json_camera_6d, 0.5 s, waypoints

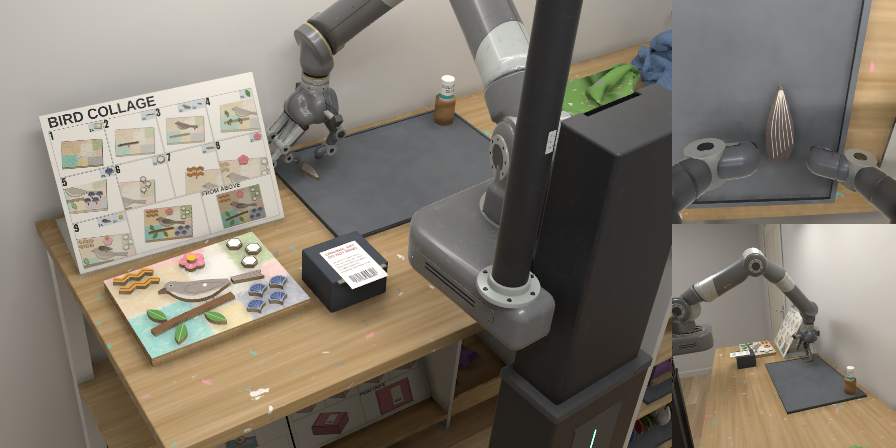R -63 -142 2018, -10 82 56, -86 21 -47, 33, tips 0 -30 158, 30 125 157, 0 27 160, -30 123 158. Base. Camera 1136, 3 -80 -60
{"arm": {"position": [-0.063, -0.142, 2.018], "rotation": [0.508, 0.528, -0.681, -0.855, 0.212, -0.473], "gripper": 0.033, "thumb": [0.000, -0.030, 0.158], "index": [0.030, 0.125, 0.157], "middle": [0.000, 0.027, 0.160], "ring": [-0.030, 0.123, 0.158]}, "base": [0.000, 0.000, 0.000]}

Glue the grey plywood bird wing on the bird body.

{"arm": {"position": [-0.063, -0.121, 2.034], "rotation": [0.508, 0.529, -0.680, -0.855, 0.212, -0.473], "gripper": 0.034, "thumb": [0.000, -0.030, 0.158], "index": [0.030, 0.125, 0.157], "middle": [0.000, 0.027, 0.160], "ring": [-0.030, 0.125, 0.157]}, "base": [0.000, 0.000, 0.000]}
